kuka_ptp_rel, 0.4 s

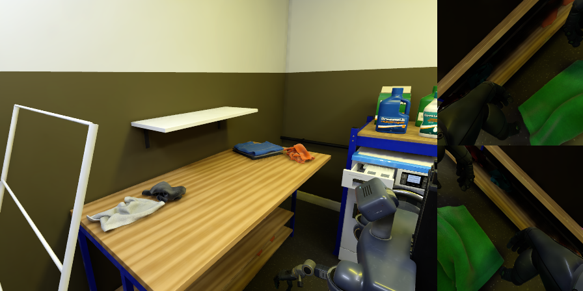R joints 28 -9 -33 90 6 -40 -15, 446 -117 132, 10 3 -99, 96 25 10, 42, tips 15 18 125, 21 75 126, 4 76 125, -13 77 121, -28 78 109. L joints -75 -8 58 87 2 -40 7, 466 125 133, 10 -2 -99, -97 21 -10, 43, tips 15 -18 124, 21 -76 126, 4 -76 125, -13 -77 122, -27 -79 109. Torso joints 20. Base. Camera -8 944 1354, 64 -72 -28, -75 -66 -3

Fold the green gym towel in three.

R: PTP_REL {A1 -0.42, A2 4.29, A3 -2.99, A4 -4.52, A5 -3.23, A6 -0.96, A7 8.22}
R: GRIP(54.9)
R: SET_thumb({thumb_x -0.2, thumb_y -6.1, thumb_z -0.1})
R: SET_index({index_x 0.0, index_y 5.8, index_z 0.0})
R: SET_middle({middle_x 0.0, middle_y 5.8, middle_z 1.2})
R: SET_ring({ring_x 0.1, ring_y 5.8, ring_z 0.1})
R: SET_little({little_x 0.1, little_y 6.6, little_z 0.1})
L: PTP_REL {A1 1.70, A2 9.67, A3 7.16, A4 -5.39, A5 -0.78, A6 -2.08, A7 -12.08}
L: GRIP(54.8)
L: SET_thumb({thumb_x -0.2, thumb_y 6.4, thumb_z -0.3})
L: SET_index({index_x 0.0, index_y -5.8, index_z 0.0})
L: SET_middle({middle_x 0.0, middle_y -6.3, middle_z 0.4})
L: SET_ring({ring_x 0.0, ring_y -5.2, ring_z 0.0})
L: SET_little({little_x 0.1, little_y -5.2, little_z 0.0})
